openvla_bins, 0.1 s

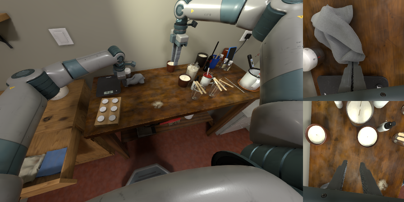R 149 -258 663, 0 63 77, 25 75 -61, 36. L -202 -129 761, -7 43 90, 25 88 -40, 2. Base. Head -14 50. Camera 673, 0 -63 -77

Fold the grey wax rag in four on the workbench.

128 128 128 128 128 128 71 128 128 129 128 128 128 12 128 128 128 128 128
